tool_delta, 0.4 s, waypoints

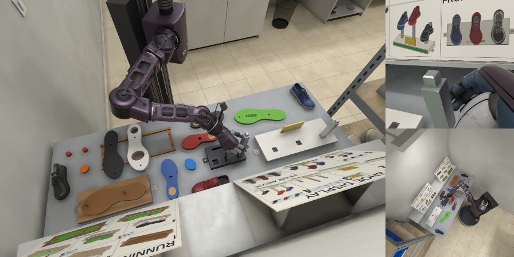R 163 693 377, 73 65 21, 27 0 -96, 36, tips 13 15 105, 18 64 105, 3 64 105, -10 64 102, -23 65 92. Base. Camera 1640, -4 84 54, 100 4 0

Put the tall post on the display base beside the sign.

R500500500499500499487t500507500i500492500m500493500r500494500l500495500 B500500500
